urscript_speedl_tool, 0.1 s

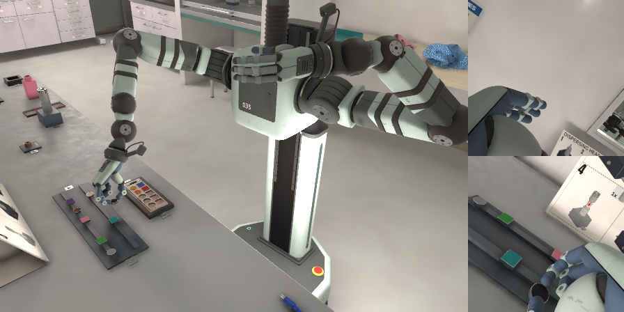R -331 635 805, 24 94 -26, -74 0 -67, 8, tips 15 24 91, 15 52 92, 5 37 56, -8 34 51. L 25 192 667, -93 4 36, 36 2 93, 81, tips 13 10 103, 18 -89 104, 3 -89 105, -11 -90 102. Base. Camera 670, 0 52 86, 100 0 0

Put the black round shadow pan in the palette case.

speedl(in_tool([0.020, -0.203, 0.015, 0.00, 0.00, 0.00]), a=5) # right
rq_move(242) # right
set_thumb([0.000, 0.000, 0.000]) # right
set_index([0.000, 0.000, 0.000]) # right
set_middle([0.000, 0.000, 0.000]) # right
set_ring([0.000, 0.000, 0.000]) # right
speedl(in_tool([0.000, 0.000, 0.000, 0.00, 0.00, 0.00]), a=5) # left
rq_move(0) # left
set_thumb([0.000, 0.000, 0.000]) # left
set_index([0.000, 0.000, 0.000]) # left
set_middle([0.000, 0.000, 0.000]) # left
set_ring([0.000, 0.000, 0.000]) # left
set_base([0.000, 0.000, 0.00])
